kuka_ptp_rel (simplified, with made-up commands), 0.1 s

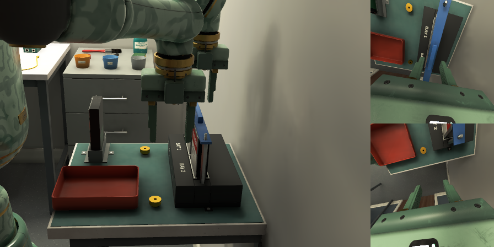R joints 104 44 -105 102 -114 96 -63, 475 -218 1036, -1 0 -100, 100 0 -1, 54. L joints 83 -3 -67 52 110 -126 5, 558 -5 1038, 0 1 -100, 100 -1 0, 39. Torso joints 381. Base. Camera 417 -915 1356, 11 91 -39, 99 -10 5

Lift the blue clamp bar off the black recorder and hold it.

R: PTP_REL {A1 -0.01, A2 -0.03, A3 0.00, A4 -0.06, A5 0.01, A6 0.00, A7 -0.03}
L: PTP_REL {A1 -0.82, A2 0.02, A3 -0.13, A4 -0.05, A5 -1.18, A6 1.01, A7 -0.74}
